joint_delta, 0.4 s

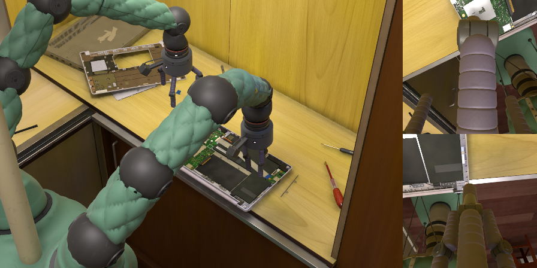R joints -4 36 15 84 -33 54 -4, 574 -182 139, -4 -11 -99, 50 -86 7, 33. L joints -10 36 8 84 -23 58 23, 590 122 218, 0 0 -100, 0 -100 0, 102. Torso joints 203. Camera -439 -902 1450, 53 49 -69, 67 -74 -1

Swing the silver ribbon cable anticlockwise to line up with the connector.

R452698461318483547374500 L500500500500501500500500
